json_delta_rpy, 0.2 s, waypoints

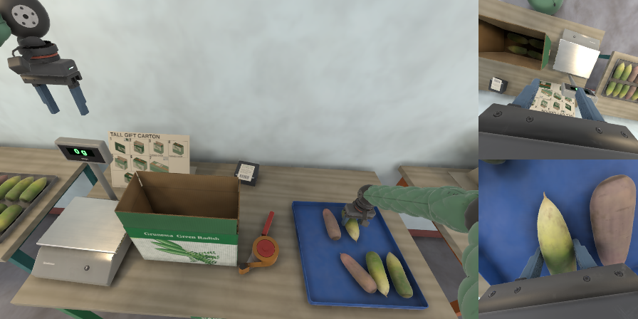R 597 -895 30, 0 0 -100, 36 93 0, 54. L 851 56 618, -7 3 -100, 34 94 0, 70. Base. Camera 235 -224 915, 70 -23 -68, -29 -96 2

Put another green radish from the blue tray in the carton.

{"right": {"position": {"x": -0.6, "y": -0.7, "z": -0.1}, "rotation": {"roll": 0.0, "pitch": 0.1, "yaw": 0.0}, "grip": 0.48}, "left": {"position": {"x": 0.0, "y": 0.1, "z": 0.0}}}
